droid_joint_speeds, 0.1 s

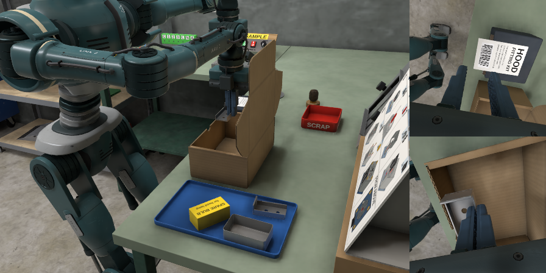R joints 85 -1 -87 81 84 -93 -8, 422 91 125, 0 0 -100, 100 0 0, 1. L joints 90 73 -75 128 -80 102 -33, 336 286 210, 0 0 -100, 100 1 0, 30. Torso joints 431. Base. Camera 775 -797 549, -40 79 -46, 91 42 -5

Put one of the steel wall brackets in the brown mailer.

[-0.26, 0.01, -0.17, -0.03, -0.23, 0.22, -0.03, 1.00, 0.01, -0.03, 0.00, -0.01, 0.00, 0.01, 0.02, 0.73, -0.001, 0.000, 0.000, 0.00]
